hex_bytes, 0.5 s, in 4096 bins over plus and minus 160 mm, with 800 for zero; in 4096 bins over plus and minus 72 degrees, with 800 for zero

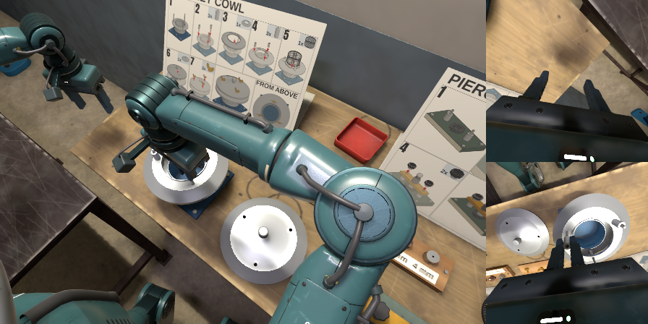R -140 524 277, 0 100 0, -79 0 61, 13. L -405 571 495, 0 100 -1, -98 0 22, 68. Base. Camera 690, -5 87 49, 100 5 0

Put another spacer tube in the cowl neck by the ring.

7FE8008A1800800800EC980080080080080080061F800800800
